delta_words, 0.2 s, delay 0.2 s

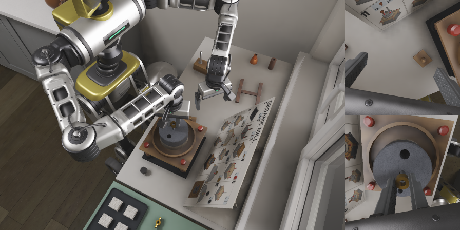R -25 831 489, 0 100 0, -99 0 14, 21. L 125 882 612, 0 100 0, -94 0 -35, 110. Base. Camera 1033, -3 85 53, 100 3 0

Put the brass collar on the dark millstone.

R left 1 down 19 near 2 close 10 L right 0 B500500500
